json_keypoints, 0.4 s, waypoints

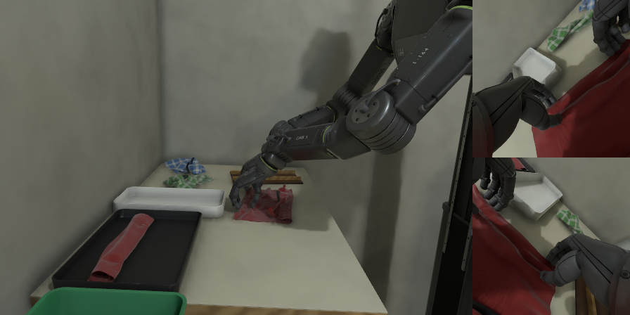R 485 -203 19, 0 3 -100, 100 0 0, 21, tips 13 23 104, 17 56 105, 3 56 105, -11 57 102, -24 58 92. L 500 -54 20, -1 -3 -100, -99 13 0, 23, tips 13 -22 104, 18 -57 105, 3 -59 105, -11 -58 102, -23 -60 92. Base. Camera 483 853 373, 5 -97 -24, -100 -6 2
{"right": {"points": [484.9, -206.9, 138.5, 465.0, -202.8, 18.5, 505.5, -202.7, 18.7], "thumb": [12.8, 23.1, 104.4], "index": [17.4, 56.2, 105.0], "middle": [3.2, 56.3, 105.4], "ring": [-10.5, 56.7, 102.2], "little": [-23.5, 58.4, 91.9]}, "left": {"points": [500.5, -50.3, 139.7, 478.2, -51.4, 19.8, 521.3, -57.2, 19.7], "thumb": [12.6, -22.0, 104.0], "index": [17.7, -57.5, 105.1], "middle": [3.5, -58.6, 105.0], "ring": [-10.6, -58.5, 102.0], "little": [-23.4, -60.4, 92.0]}, "base": [0.0, 0.0, 0.000]}

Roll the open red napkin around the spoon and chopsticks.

{"right": {"points": [484.6, -206.7, 133.0, 464.7, -202.7, 13.0, 505.6, -202.6, 13.2], "thumb": [12.9, 22.6, 104.5], "index": [17.4, 56.3, 105.0], "middle": [3.5, 56.7, 104.9], "ring": [-10.6, 56.7, 102.2], "little": [-23.4, 58.2, 91.9]}, "left": {"points": [500.7, -50.1, 133.9, 477.8, -51.1, 14.0, 522.2, -57.1, 14.0], "thumb": [12.7, -20.4, 104.1], "index": [17.7, -57.7, 105.1], "middle": [3.5, -57.9, 105.0], "ring": [-10.7, -58.2, 102.1], "little": [-23.4, -60.2, 92.0]}, "base": [0.1, 0.1, 0.000]}
